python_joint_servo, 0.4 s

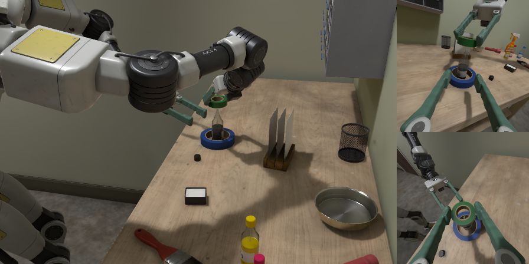R joints 101 34 -70 63 -70 30 30, 680 -162 159, 1 79 -62, 100 0 1, 59. L joints 94 22 -119 88 29 -8 -107, 633 -83 68, 49 -85 -19, -86 -50 0, 60. Torso joints 481. Camera 202 -1286 670, 30 83 -46, 93 -36 -3
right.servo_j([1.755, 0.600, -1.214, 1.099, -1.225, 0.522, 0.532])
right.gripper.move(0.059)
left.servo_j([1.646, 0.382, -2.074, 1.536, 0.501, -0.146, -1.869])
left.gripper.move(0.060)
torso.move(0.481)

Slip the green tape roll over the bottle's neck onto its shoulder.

right.servo_j([1.737, 0.594, -1.222, 1.084, -1.217, 0.523, 0.518])
right.gripper.move(0.054)
left.servo_j([1.608, 0.239, -2.025, 1.334, 0.453, -0.109, -1.818])
